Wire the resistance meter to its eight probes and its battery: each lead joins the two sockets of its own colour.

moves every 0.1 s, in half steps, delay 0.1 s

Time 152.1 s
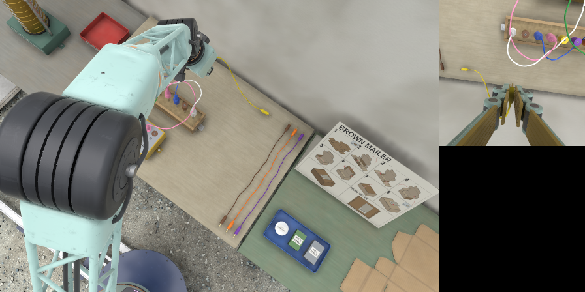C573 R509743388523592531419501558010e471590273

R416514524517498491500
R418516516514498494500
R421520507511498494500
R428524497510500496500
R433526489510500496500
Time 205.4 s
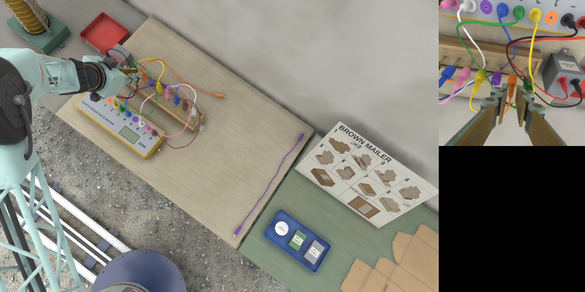C573 R446775394533581548418500558018e428606292

R535406475499516501500
R569410489497522503500
R600432502496528504500
R616456512496532504500
R626484519496536502500
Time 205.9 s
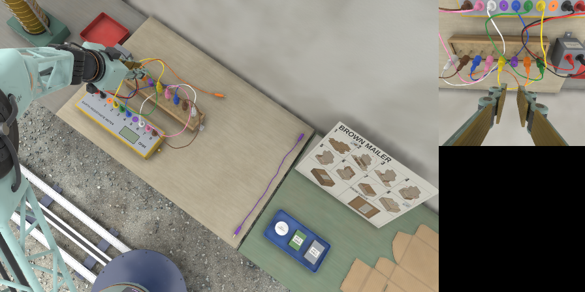C573 R458753389538582542428498569024e435593278

R628498523496538502500
R628510526497538503500
R629516527499540501500
R625526526500540500500
R622538526500540500500
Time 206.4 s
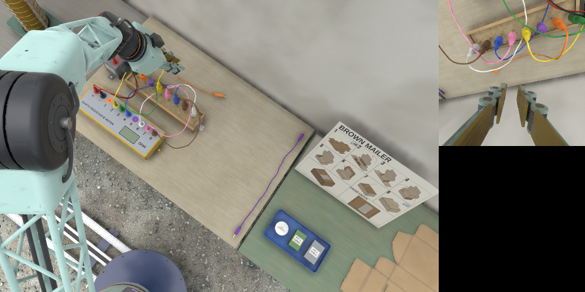C573 R490752394545586525454498589024e450600287

R618554522500538500500
R609570519500536500500
R592588514500534500500
R578602508500534500500
R561616503500530500500
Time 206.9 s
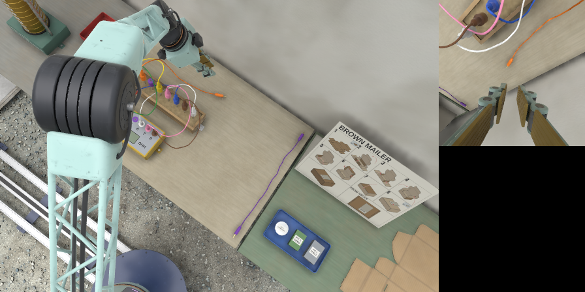C573 R518767399547588507486500599024e465619302

R542624499501526499500
R527620495501520499500
R517614494501514499500
R511594494
R507570496
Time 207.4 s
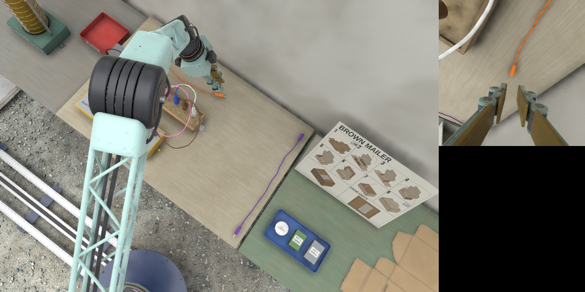C573 R529797398546589494509501600024e474643316

R503536497
R501512499
R500500500
hold
R500504500501502501500
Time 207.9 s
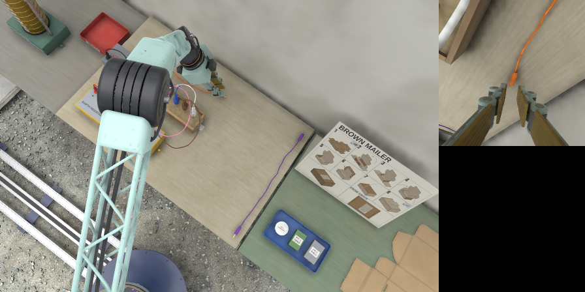C573 R530806398547588495509501600024e475649319

R496514502501514501500
R492528503501524501500
R493538504500520500500
R499536501
R500526500
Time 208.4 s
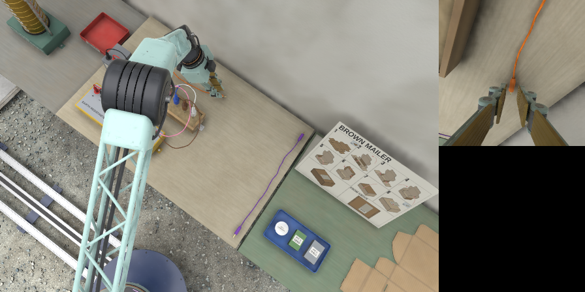C573 R529811398545589490521500598024e475655322

R499518499
hold
R500502500
hold
R500500500500500500476
hold
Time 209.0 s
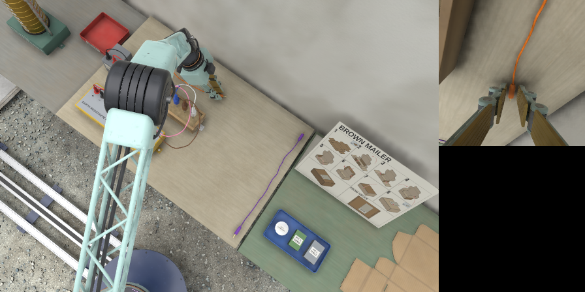C573 R529815398545589490521500598024e475658323

hold
hold
hold
hold
hold
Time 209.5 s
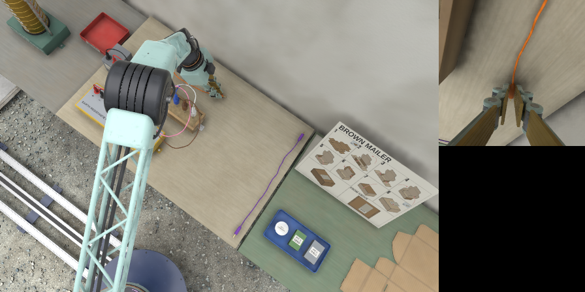C573 R529815398545589490522500598011e475658323

hold
R499470499
R497438497499498499500
R489408495489488495500
R483400495474478489500
R474392495462470485500
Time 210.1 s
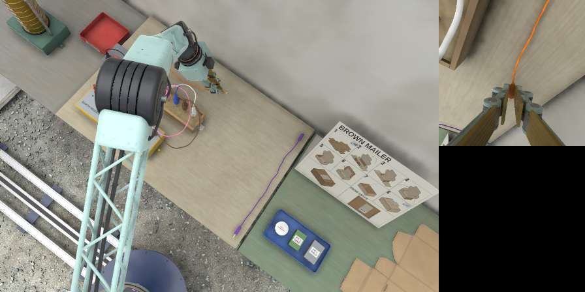C573 R528802397548587490515503599011e473650320

R467384494453464480500
R462384494447458477500
R456388491443454473500
R442394488440452470500
R426404485439448469500
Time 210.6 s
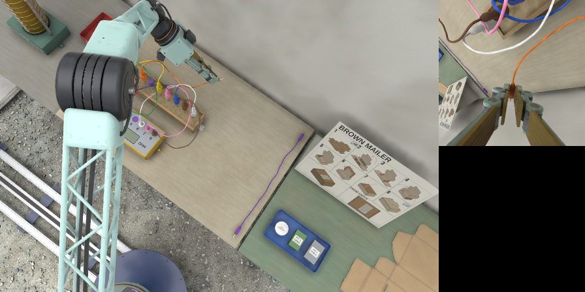C573 R518773396566572478483543589011e458643318

R409420479436446469500
R402438475434444467500
R398454474434446467500
R398462474434446470500
R398470474434446470500
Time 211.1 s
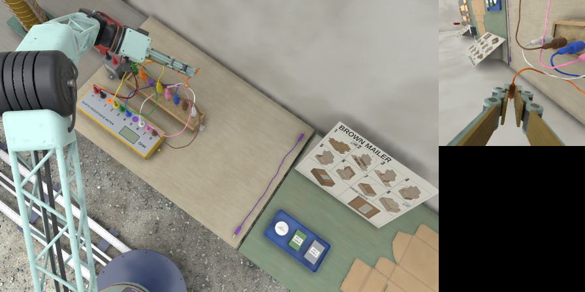C573 R495755390590541488466586538011e432639316

R399474472436446472500
R400480471437448473500
R402482469436448474500
R403484471436448474500
R403488468437448476500
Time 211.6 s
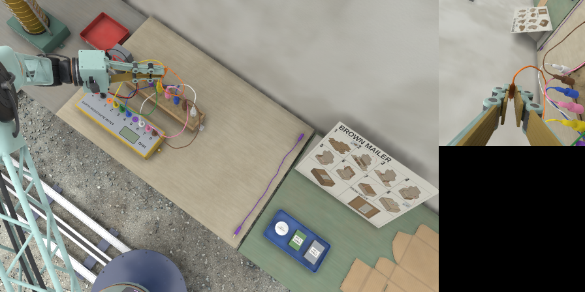C573 R469749383596519520487595470011e408634308

R403494468439448474500
R403498465437448476500
R400504462437448476500
R399508461439448477500
R396518461440450479500
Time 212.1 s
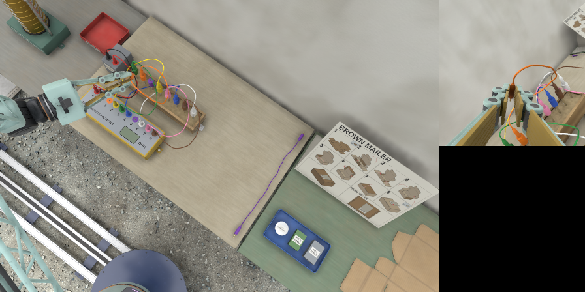C573 R443748374582519555533562429011e392622294

R397530462440452479500
R400546465443454481500
R407562472447456483500
R422584483453460485500
R440602493459466488500
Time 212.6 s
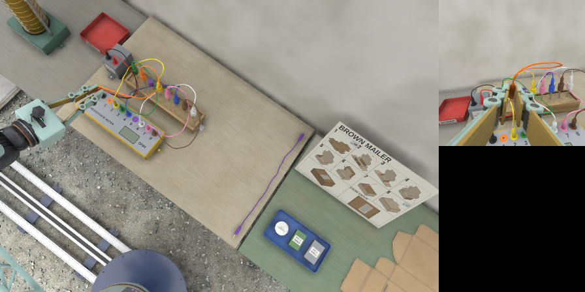C573 R418759366560536572572516432011e382614282

R462618502470476494500
R480624512482486499500
R499616524
R513598535
R526564545497498503500
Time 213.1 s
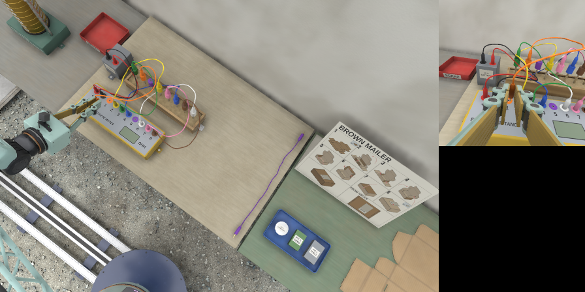C573 R411788368552545572581499442011e375630292

R531532546
R523508531
R509500514
R503498503501500501500
hold
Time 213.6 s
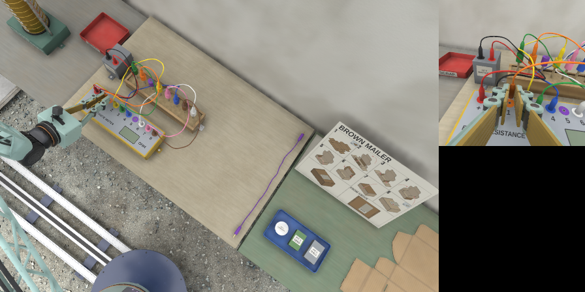C573 R415794375551547572582500443011e380638300

hold
hold
hold
hold
R499506501
R499512501
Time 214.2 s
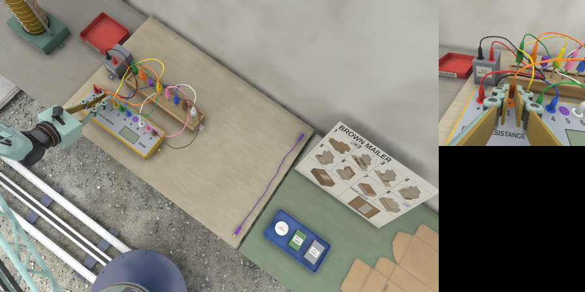C573 R416794376551547572582500442011e380638300

R499518501
R500520500
R500522500
R500524500
R500524500
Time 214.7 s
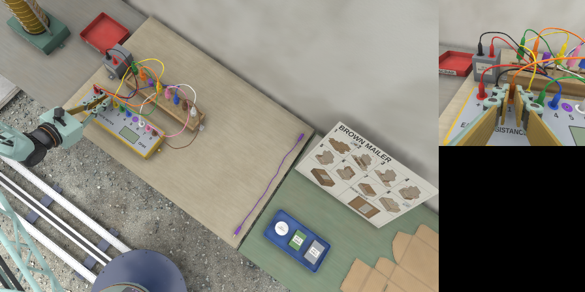C573 R416798376551546573582500442011e379642302

R500522500
R500520500
R500512500
R501506501
R503498500
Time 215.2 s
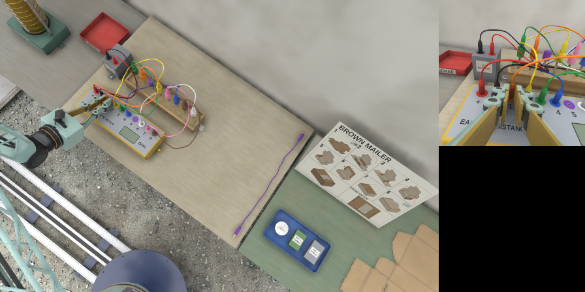C573 R415800376552544573582500442011e378645303

hold
R500498500
R500498500
hold
R500498500500500500510
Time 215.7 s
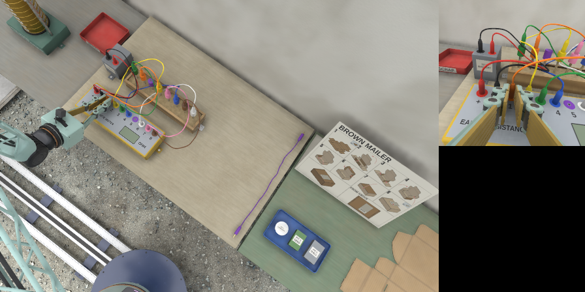C573 R415800376551547572582500442011e379643302

R500500500500500500506
hold
hold
R497500497
R493494490
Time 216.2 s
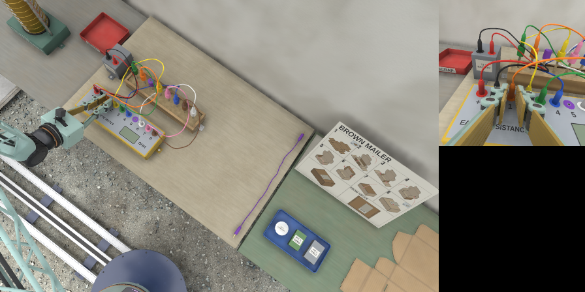C573 R416800376551547572581500442018e379643302

R487486479
R477476464
R468470450500502500506
R469460434500508500500
R481450424500516500500
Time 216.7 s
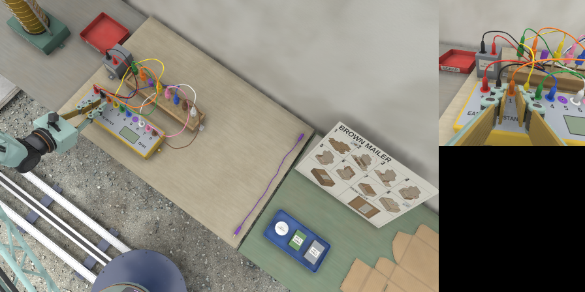C573 R411796369551547572582500442017e374639297

R514448413500530500500
R545452413501542501500
R575466416501550501500
R589478422501556501500
R596490429500562500500
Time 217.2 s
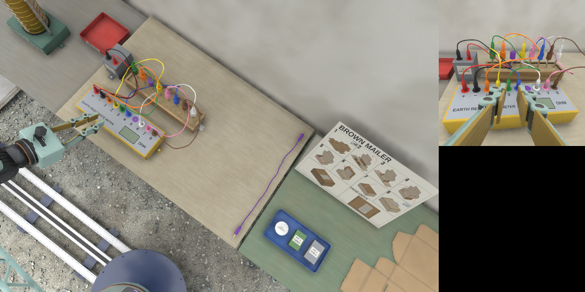C573 R416784348566547558565503424023e370627285

R598496433500566500500
R602500434499570501500
R605500434500572503500
R606500438500574503500
R606502438501576501500
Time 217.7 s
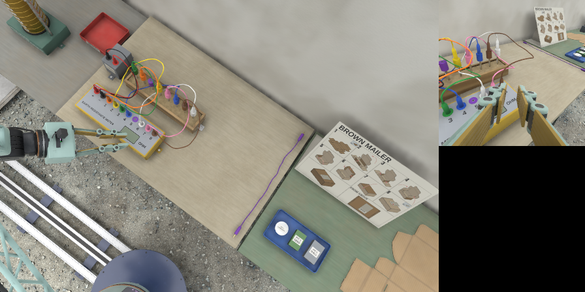C573 R441782330586549516515505401024e382626292

R605504443501576501500
R601504444500572503500
R595502447500568503500
R592502450501564501500
R588502452501560501500
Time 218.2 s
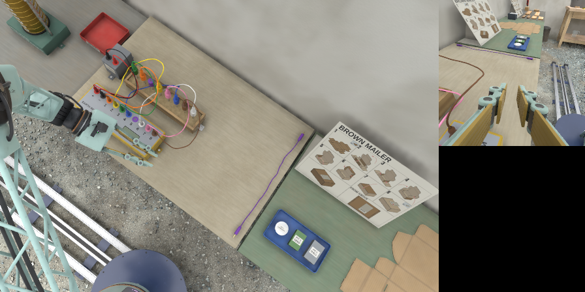C573 R467783315578552464454506411024e412628306

R587500453501558501500
R584500453503556503500
R584502453503554503500
R582502452500552503500
R581502453500550503500
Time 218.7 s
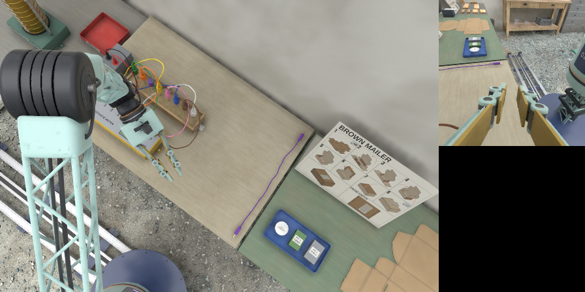C573 R489783302548555431416506446023e448629311

R581500453500548503500
R581500450501546501500
R581502450501546501500
R582500449501546501500
R584502447501544501500
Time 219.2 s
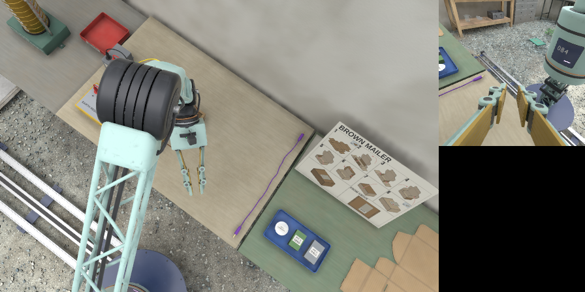C573 R510783289513556418401504487023e484631307

R584504447501544501500
R582508443501542501500
R585512440501540501500
R586518439500540500500
R588532437499540501500
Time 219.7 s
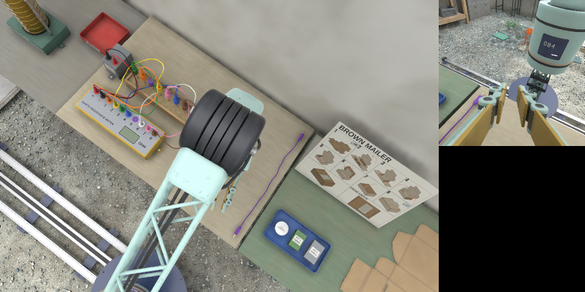C573 R531785275478557421404501527023e520633293

R586548436500538503500
R572566442501532501500
R556576451501524499500
R533576465500512497500
R518566478
